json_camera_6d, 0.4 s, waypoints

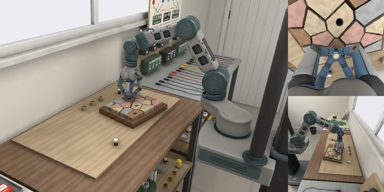R -77 -12 1513, -8 89 45, -98 -16 14, 20, tips 0 -19 156, 20 0 157, 0 20 157, -20 0 157. Base. Camera 719, 6 -90 -42
{"arm": {"position": [-0.077, -0.012, 1.513], "rotation": [-0.193, 0.433, -0.881, -0.978, -0.159, 0.136], "gripper": 0.020, "thumb": [0.000, -0.019, 0.156], "index": [0.020, 0.000, 0.157], "middle": [0.000, 0.020, 0.157], "ring": [-0.020, 0.000, 0.157]}, "base": [0.000, 0.000, 0.000]}

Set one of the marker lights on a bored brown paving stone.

{"arm": {"position": [-0.077, -0.003, 1.517], "rotation": [-0.192, 0.433, -0.881, -0.978, -0.159, 0.136], "gripper": 0.005, "thumb": [0.000, -0.001, 0.147], "index": [-0.008, 0.000, 0.140], "middle": [0.000, -0.008, 0.140], "ring": [0.008, 0.000, 0.140]}, "base": [0.000, 0.000, 0.000]}
